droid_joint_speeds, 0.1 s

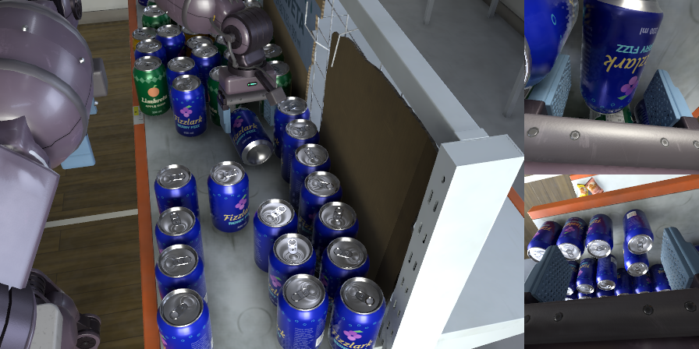R joints 131 72 -68 124 -51 98 -94, 442 -123 258, 0 0 -100, 0 100 0, 94. L joints 122 54 -101 87 -61 71 -31, 699 99 65, -4 -14 -99, -99 -13 6, 77. Torso joints 176. Camera 566 -676 683, 15 70 -70, 98 -20 0

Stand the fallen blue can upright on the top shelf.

[-0.03, 0.00, -0.01, 0.01, -0.01, -0.02, -0.01, 0.00, -0.11, -0.05, -0.03, 0.03, -0.07, -0.11, 0.04, 0.18, 0.007]
